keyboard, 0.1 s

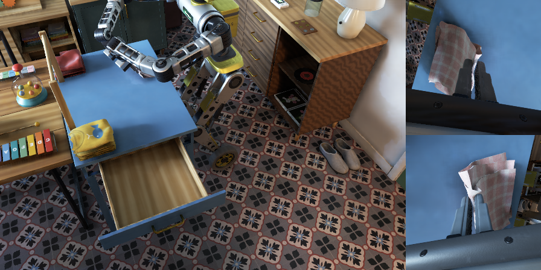R -403 1095 1468, 33 90 30, 67 -44 59, 7. L -330 1095 1379, 33 90 29, -68 44 -59, 7. Base. Camera 1949, 0 76 65, 100 0 0

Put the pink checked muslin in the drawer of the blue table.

R> d2 r11 w2 k1 j1 x3 L> d2 r11 w2 k1 j1 x2
